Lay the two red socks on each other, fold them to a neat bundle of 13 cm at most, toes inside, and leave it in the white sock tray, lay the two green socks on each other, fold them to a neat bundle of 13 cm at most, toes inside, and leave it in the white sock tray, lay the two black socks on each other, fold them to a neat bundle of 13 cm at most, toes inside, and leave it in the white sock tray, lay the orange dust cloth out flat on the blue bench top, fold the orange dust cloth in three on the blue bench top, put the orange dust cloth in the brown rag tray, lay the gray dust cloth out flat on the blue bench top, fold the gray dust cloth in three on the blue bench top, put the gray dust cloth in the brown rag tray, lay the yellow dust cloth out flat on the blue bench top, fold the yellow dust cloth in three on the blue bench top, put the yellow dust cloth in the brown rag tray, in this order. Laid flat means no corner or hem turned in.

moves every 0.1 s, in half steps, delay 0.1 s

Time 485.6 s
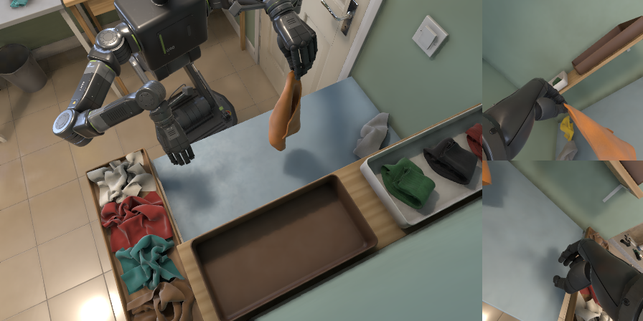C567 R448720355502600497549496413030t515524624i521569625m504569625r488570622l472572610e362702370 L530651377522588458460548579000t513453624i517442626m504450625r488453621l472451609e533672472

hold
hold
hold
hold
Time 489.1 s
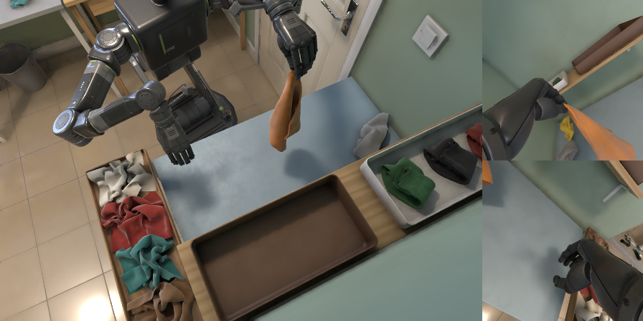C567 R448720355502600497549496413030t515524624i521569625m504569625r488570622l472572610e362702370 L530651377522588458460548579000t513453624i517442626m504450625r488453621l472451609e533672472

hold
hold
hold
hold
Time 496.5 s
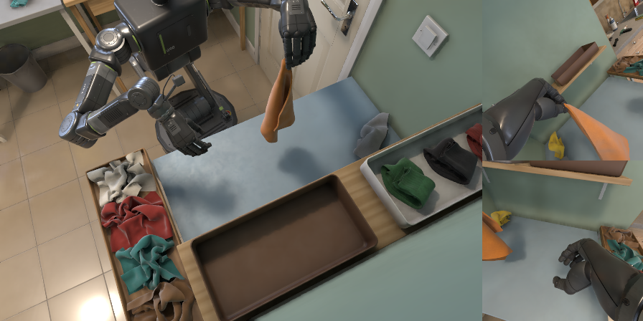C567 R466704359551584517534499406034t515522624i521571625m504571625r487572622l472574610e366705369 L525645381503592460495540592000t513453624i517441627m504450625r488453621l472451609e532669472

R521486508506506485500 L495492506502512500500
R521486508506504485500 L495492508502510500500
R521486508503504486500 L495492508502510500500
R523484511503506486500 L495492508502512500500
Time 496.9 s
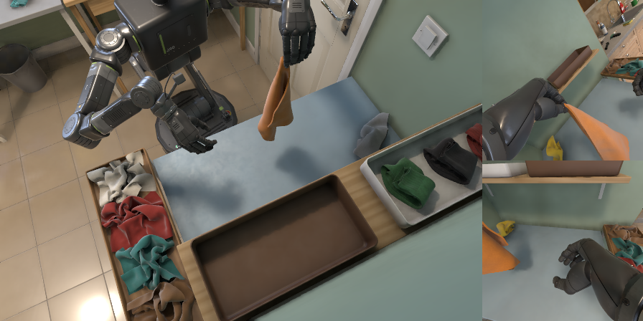C567 R471701360560577519531499405034t515522624i521571625m504571625r487572622l472574610e368707369 L524643382500592462502538592000t513453624i517441627m504451625r488453621l472451609e531668471

R523486511506506485500 L495492506502512500500
R525486511506506485500 L495492506502512500500
R525486509504506484500 L495492508502512500500
R525486511503506486500 L495494508502512500500
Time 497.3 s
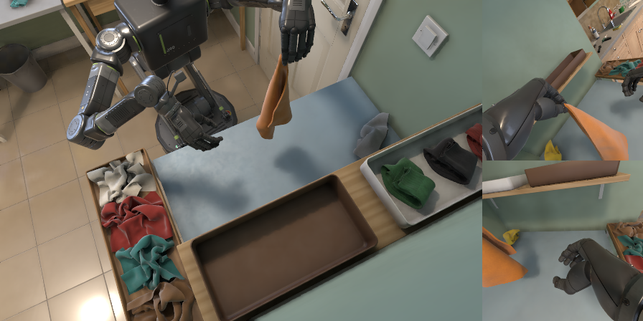C567 R476698362569570519527500404034t515522624i521571625m504571625r487572622l472574610e371708369 L523642382496593463510537592000t513453624i517441627m504451625r488453621l472451609e530667470

R525486511504504484500 L495494508502510500500
R525486511504504484500 L495492506502510500500
R523488509503506486500 L495492506502510498500
R521488508503506488500 L495494506502510498500
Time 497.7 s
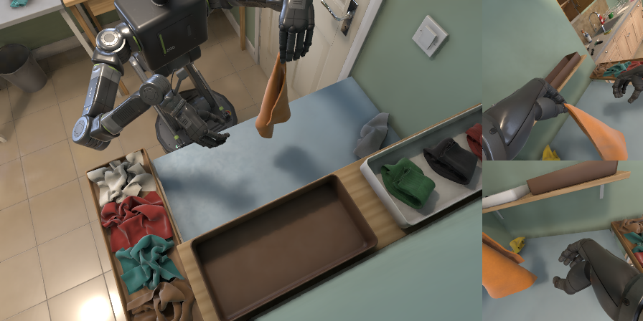C567 R481696363575564518524499403034t515522624i521571625m504571625r487572622l472574610e373709369 L522642383494593465516536592000t513453624i517441627m504451625r488453621l472451609e529666470

R519490508503504490500 L495496506502508500500
R513492507501502492500 L497496506
R508496505 L498496504500502500500
hold
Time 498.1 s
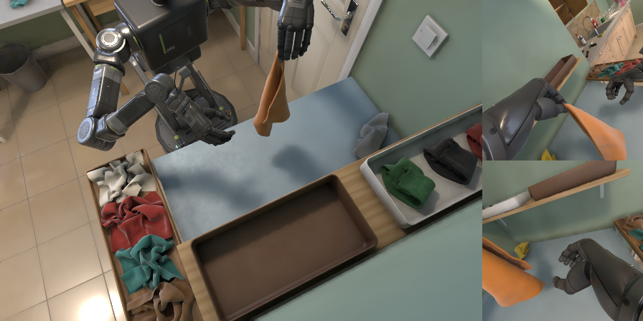C567 R485694364580557517521500402034t515522624i521571625m504571625r487572622l472574610e377711369 L521641384492594467521534592000t514453624i517441627m504451625r488453621l472451609e527664469

hold
hold
hold
hold
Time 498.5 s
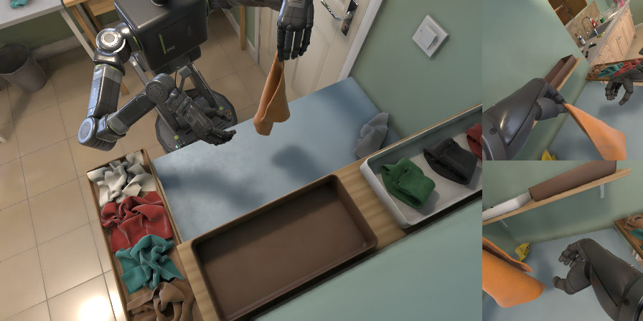C567 R485694364580557517521500402034t515522624i521571625m504571625r487572622l472574610e377711369 L521641384492594467521534591000t514453624i517441627m504451625r488453621l472451609e527664469

hold
hold
hold
hold
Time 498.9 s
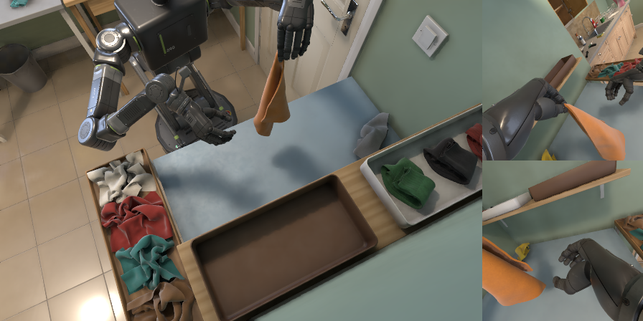C567 R485694364580557517521500402034t515522624i521571625m504571625r487572622l472574610e377711369 L521641384492594467521534591000t514453624i517441627m504451625r488453621l472451609e527664469

hold
hold
hold
hold
hold
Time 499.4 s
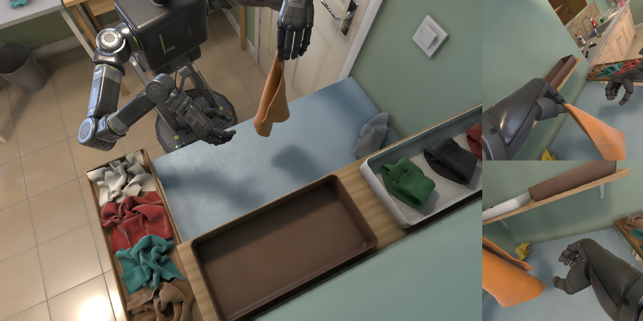C567 R485694364580557517521500402034t515522624i521571625m504571625r487572622l472574610e377711369 L521641384492594467521534591000t514453624i517441627m504451625r488453621l472451609e527664469

hold
hold
hold
hold
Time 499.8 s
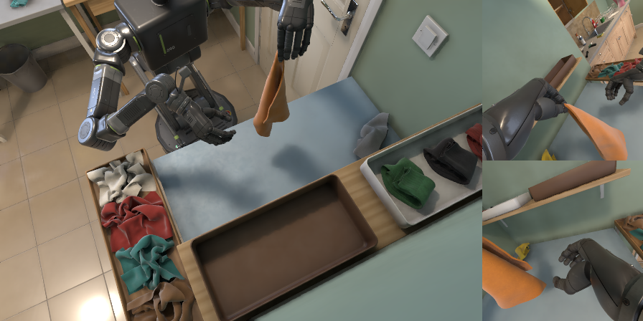C567 R485694364580557517521500402034t515522624i521571625m504571625r487572622l472574610e377711369 L521641384492594467521534591000t514453624i517441627m504451625r488453621l472451609e527664469

hold
hold
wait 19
R502496502i500501500m500499500r500499500
R512492503500500498500t500501500i500499500r500496500l500496500
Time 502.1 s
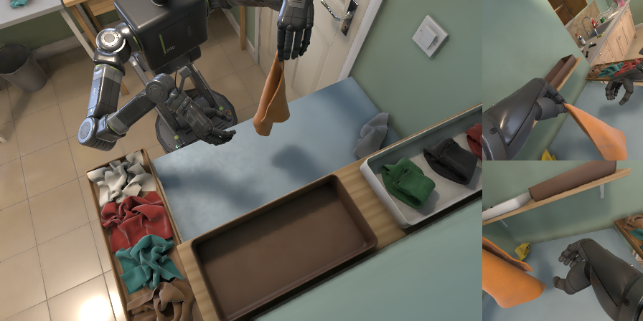C567 R485694364580557517521500402034t515522624i521571625m504571625r487572622l472574610e377711369 L521641384492594467521534591000t514453624i517441627m504451625r488453621l472451609e527664469

R523486507t501507499i500497499m500498499
R537480508500500496500t500501500i500499500m500498500r500498500l500499500
R547478511501500494500t500502500m500499500r500499500l500499500
R549478509t500510498i500495500m500497500
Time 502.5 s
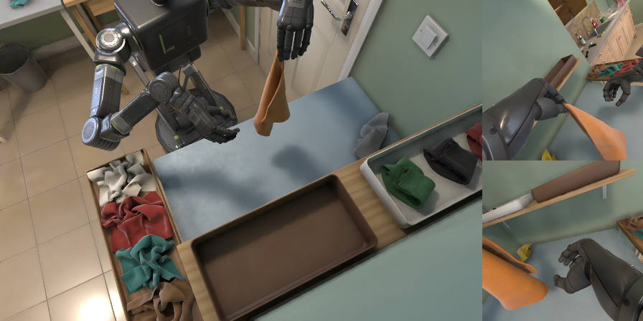C567 R491692365581556517521500402029t515526624i521570625m504569625r488568622l472571610e383710368 L521641384492594467521534591000t514453624i517441627m504451625r488453621l472451609e527664469

R545482509500500496500t500501500i500497500m500498500
R539486508500500496500t500505500
R533492508500502496500t500495501
R531498507500502496500t500497501
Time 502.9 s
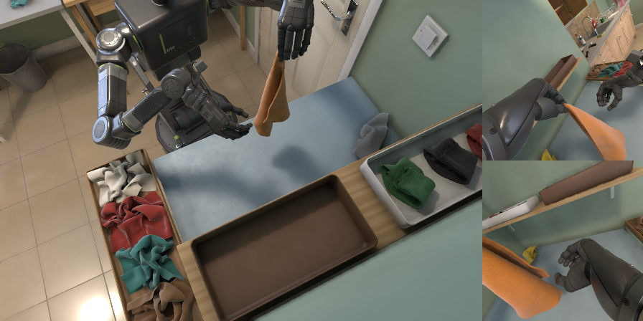C567 R499689366583554517521500402022t515530623i521566625m504567625r488568622l472570610e390709369 L521641384492594467521534591000t514453624i517441627m504451625r488453621l472451609e527664469

R529500509
R527500507500500498500
R525500507500500498500
R525502507500500496500
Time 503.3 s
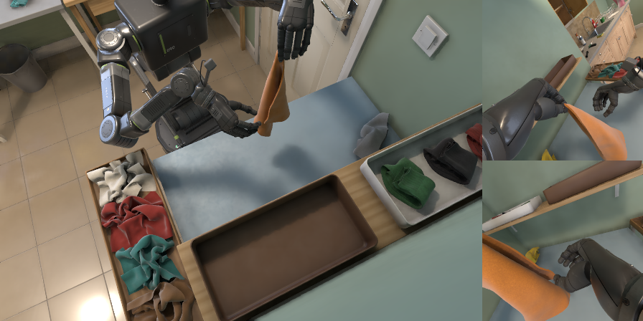C567 R505689367584552517520500402025t515527624i521567625m504567625r488568622l472570610e396708370 L521641384492594467521534591000t514453624i517441627m504451625r488453621l472451609e527664469

R523504509
R521506506
R519508506
R517510506500500498500
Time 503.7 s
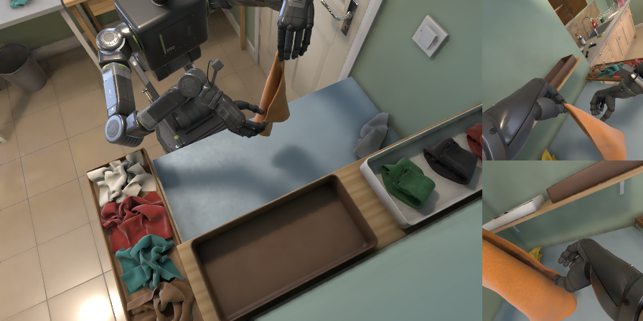C567 R510690368584551517520499402025t515527624i521567625m504567625r488568622l472570610e399709370 L521641384492594467521534591000t514453624i517441627m504451625r488453621l472451609e527664469

R513512505
R510514505
R508516505
R504514502
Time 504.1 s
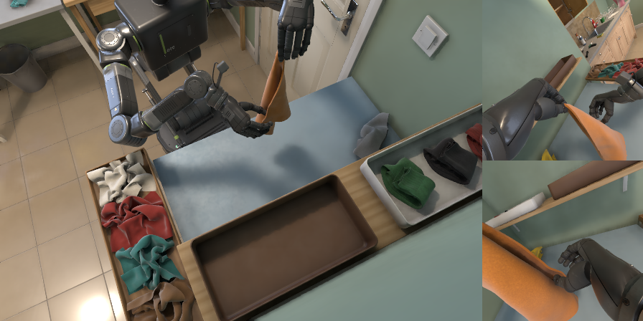C567 R513693369585550517520500402025t515527624i521567625m504567625r488568622l472570610e402711371 L521641384492594466521534591000t514453624i517441627m504451625r488453621l472451609e527664469

R502510502
hold
R498500502
hold
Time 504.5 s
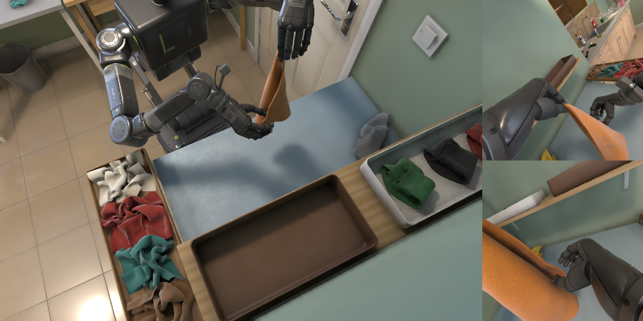C567 R514695369585550517520499402025t515527624i521567625m504567625r488568622l472570610e402712371 L521641384492594466521534591000t514453624i517441627m504451625r488453621l472451609e527664469

R498498502
hold
hold
hold
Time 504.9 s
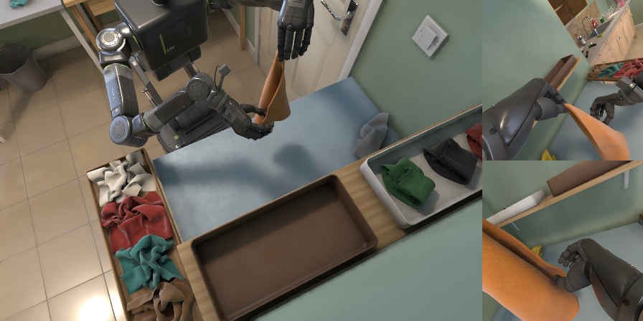C567 R514695369585550517520499402025t515527624i521567625m504567625r488568622l472570610e401712371 L521641384492594466521534591000t514453624i517441627m504451625r488453621l472451609e527664469

hold
hold
hold
hold
hold
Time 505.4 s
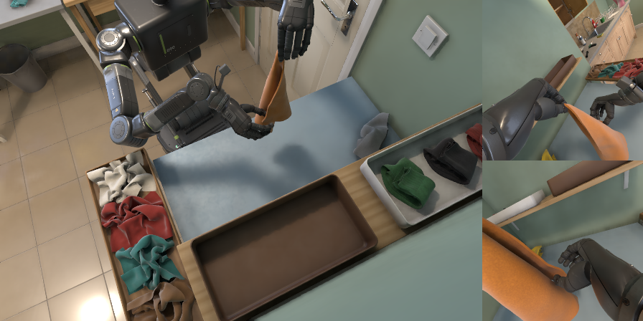C567 R514695369585550517520499402025t515527624i521567625m504567625r488568622l472570610e401712371 L521641384492594466521534591000t514453624i517441627m504451625r488453621l472451609e527664469

hold
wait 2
Rt500503500i500499500m500497500r500496500l500496500
R498496504t500505500i500497500m500495500r500495500l500494500
R497496506t500505500r500495500l500494500
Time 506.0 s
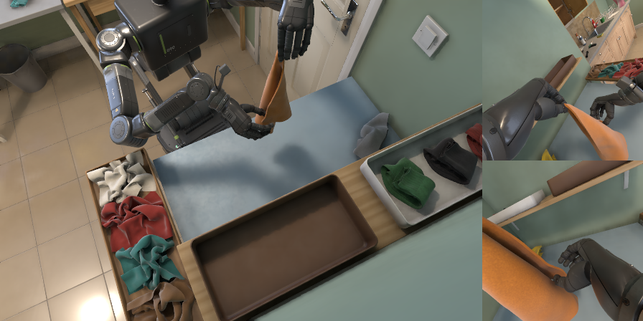C567 R514695369585550517520499402025t515527624i521567625m504567625r488567622l472569610e401712371 L521641384492594466521534591000t514453624i517441627m504451625r488453621l472451609e527664469

Rt500504500i500497500m500495500r500495500l501494500
Rt500504500i500497500m500495500r500495500l501494500
R499498506t500504500i500497500m500495500r500495500l500494500
Rt500504500i500497500m500495500r500495500l500494499
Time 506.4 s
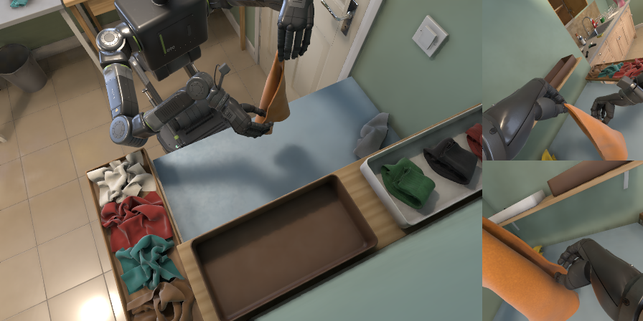C567 R514695370585550517520499402013t515533624i521562625m504559625r488560622l473560610e402712371 L521641384492594466521534591000t514453624i517441627m504451625r488453621l472451609e527664469

R497496506t500504500i500497500m500495500r500495500l500494499
R498496504t500504500i500497500m500495500r500494500l500494500
R498496504t500504500i500497500m500495500r500494500
R498496504t500505500i500496500m500495500r500494500l500495500
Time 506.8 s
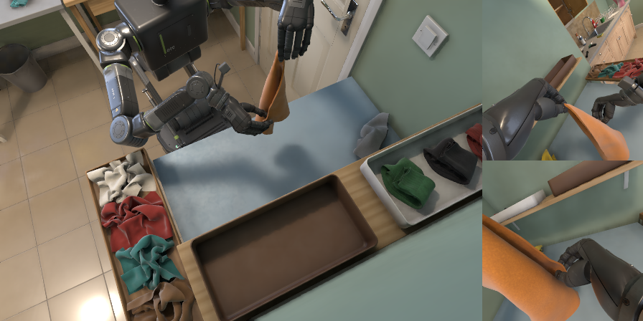C567 R514695370585550517520499402004t515538625i521559625m504554625r487553622l472553609e402712371 L521641384492594466521534591000t514453624i517441627m504451625r488453621l472451609e527664469

Rt500506500m500494500r500495500
R498498504t500508499i500496500m500494499
Rt500504499i500495500
Ri500494500m500496498
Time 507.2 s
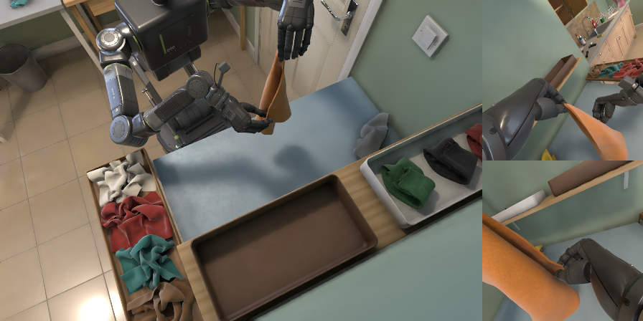C567 R514695371585550517520499402002t515538626i521557626m504552627r487548622l472549609e402712371 L521641384492594466521534591000t514453624i517441627m504451625r488453621l472451609e527664469

Ri500493499
Ri500492498
Rt501511497i499495498m500496498
Rt502523492i499490496m501493496
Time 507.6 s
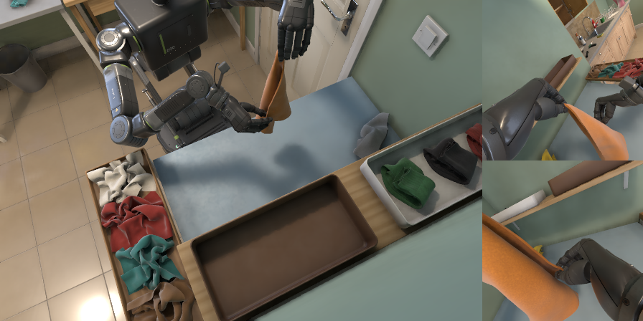C567 R514695371585550517520499402002t515535626i521553626m504551627r487547622l472549609e402712371 L521641384492594466521534591000t514453624i517441627m504451625r488453621l472451609e527664469

Rt503533486i498485493m501490494
Rt504536483i498482492m501489494
R500496502
hold
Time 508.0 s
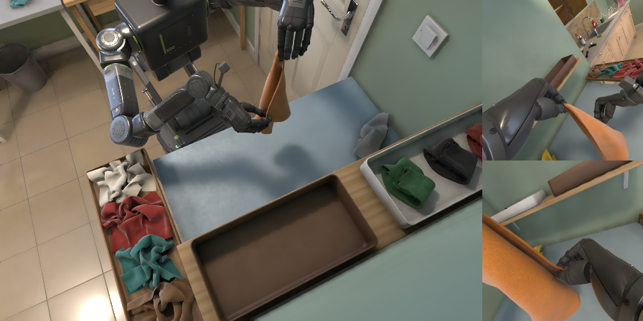C567 R514695371585550517520499402000t514537626i521553626m502551627r487547622l472549609e402712371 L521641384492594466521534591000t514453624i517441627m504451625r488453621l472451609e527664469

hold
Rt503531485i493483493
R498498502
hold
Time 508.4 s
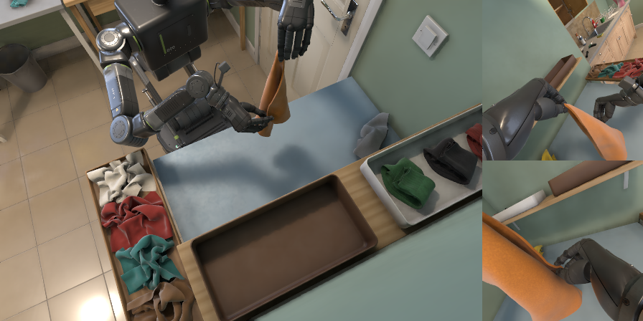C567 R514695371585550517520499402000t516543624i528552626m502547625r487547622l472549609e402712371 L521641384492594466521534591000t514453624i517441627m504451625r488453621l472451609e527664469

Rt503530486m503491496
Rt503531486
hold
Rt502530485
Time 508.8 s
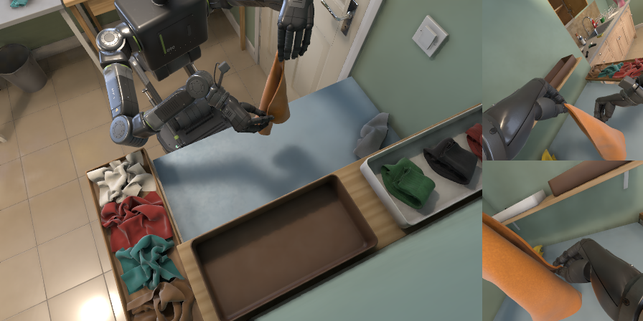C567 R514695371585550517520499402000t517544625i529552626m506549626r487547622l472549609e402712371 L521641384492594466521534591000t514453624i517441627m504451625r488453621l472451609e527664469

Rm498489494
hold
Rt502530485
Ri490482492
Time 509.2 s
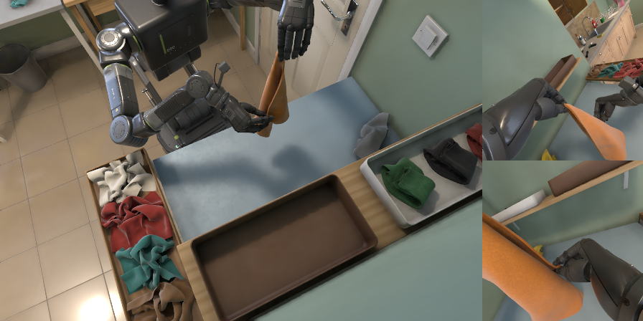C567 R514695371585550517520499402000t516545624i529553626m503548626r487547622l472549609e402712371 L521641384492594466521534591000t514453624i517441627m504451625r488453621l472451609e527664469

hold
hold
Ri494479491
hold
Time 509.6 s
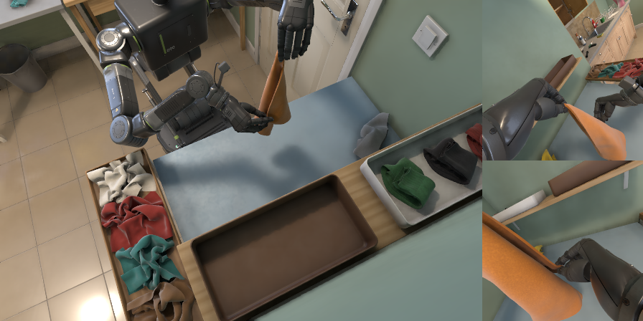C567 R514695371585550517520499402000t514546624i524555627m502548626r487547622l472549609e402712371 L521641384492594466521534591000t514453624i517441627m504451625r488453621l472451609e527664469

hold
hold
hold
hold
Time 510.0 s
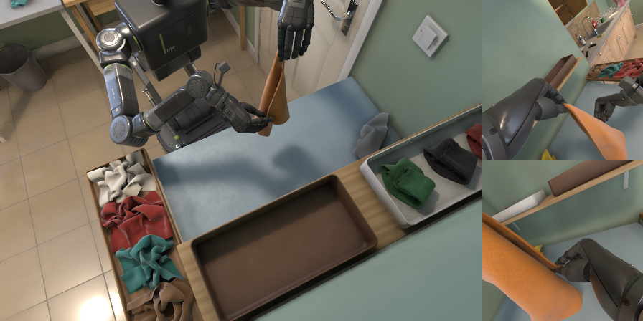C567 R514695371585550517520499402000t514546624i525555627m502547626r487547622l472549609e402712371 L521641384492594467521534591000t514453624i517441627m504451625r488453621l472451609e527664469

hold
hold
R490496499500498504500 L502500504500502500500
R479494494499498508500 L504504504500504500500
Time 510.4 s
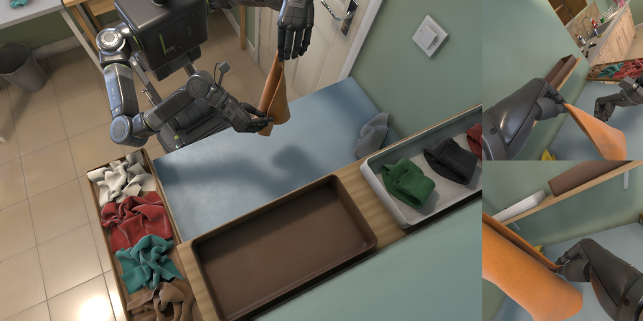C567 R514695371585550517520499402000t514546624i525555627m502547626r487547622l472549609e402712371 L521641384492594466521534591000t514453624i517441627m504451625r488453621l472451609e527664469

R467492488497496512500 L506510505502506500500
R461490488496494516500 L506514505502508498500
R457488485496494520500 L506514505502508498500
R457488485496496520500 L504516504502508500500
